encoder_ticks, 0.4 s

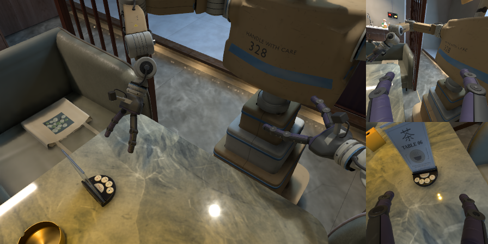R joints 98 46 -107 105 -41 -34 -118, 573 -259 109, 72 12 -69, -13 -94 -31, 126, tips 0 -75 146, 0 74 147. L joints 77 52 -61 93 -64 67 142, 337 151 284, -41 -90 -13, -90 38 19, 126, tips 0 75 146, 0 -74 147. Torso joints 376. Camera 893 259 758, -55 -45 -71, -63 78 -1
3164,2576,835,3245,1585,1663,710,126,0,-75,146,0,74,147,2921,2635,1349,3102,1316,2808,3664,126,0,75,146,0,-74,147,376

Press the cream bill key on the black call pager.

done
